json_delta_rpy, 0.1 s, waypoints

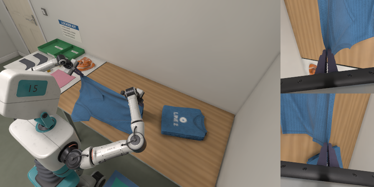R 609 -255 227, 49 1 -87, 87 2 49, 3. L 594 380 228, 49 2 -87, -87 -3 -49, 4. Base. Camera -64 -680 1129, 60 39 -70, 56 -83 2

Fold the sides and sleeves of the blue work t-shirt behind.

{"right": {"position": {"x": 23.3, "y": 0.2, "z": -22.1}, "rotation": {"roll": 0.0, "pitch": -4.0, "yaw": 0.1}, "grip": 0.01}, "left": {"position": {"x": 22.7, "y": 1.0, "z": -23.1}, "rotation": {"roll": -0.1, "pitch": 0.9, "yaw": 0.0}, "grip": 0.01}, "base": {"forward": -0.4, "left": 0.0, "turn_left": 0.0}}
